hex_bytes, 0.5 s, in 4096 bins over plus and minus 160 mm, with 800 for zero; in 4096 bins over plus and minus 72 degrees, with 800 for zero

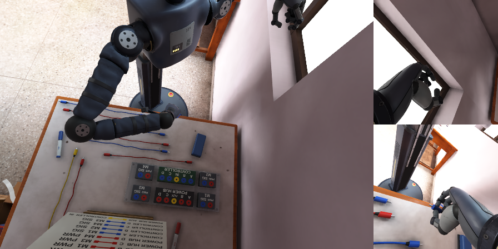R 53 966 412, 0 100 0, 37 0 93, 1, tips 17 36 105, 19 58 107, 6 45 63, -10 43 56, -22 42 51. L 412 457 545, 31 87 -39, -54 50 67, 12, tips 17 -28 106, 17 -66 108, 6 -43 74, -10 -40 66, -21 -39 60. Base. Camera 1044, 15 92 36, 99 -16 0

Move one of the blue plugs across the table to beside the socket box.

5549014C18058028B8FFF8157FD80E800800800800800800800800800800800800800800800800800800DF7800800800800800800800800800800800800800800800800800800
